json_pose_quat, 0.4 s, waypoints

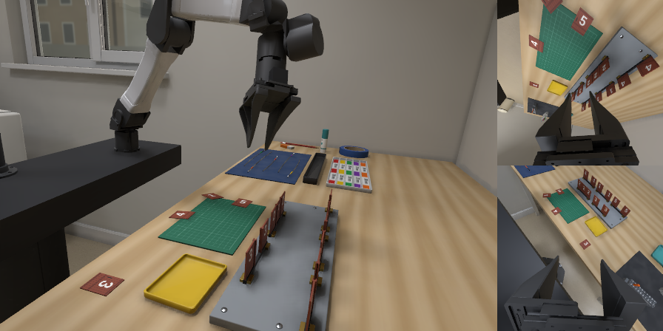R 224 -217 200, 52 48 -71, 71 -70 5, 75. L 482 122 158, 9 -44 -89, 86 49 -15, 33. Camera 604 -447 278, -23 93 -28, 97 25 6
{"right": {"position": [0.224, -0.217, 0.200], "rotation": [0.125, -0.849, -0.365, -0.362], "gripper": 0.075}, "left": {"position": [0.482, 0.122, 0.158], "rotation": [0.154, 0.475, 0.849, -0.176], "gripper": 0.033}}

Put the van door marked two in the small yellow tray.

{"left": {"position": [0.528, 0.103, 0.123], "rotation": [0.180, 0.667, 0.697, -0.194], "gripper": 0.030}}
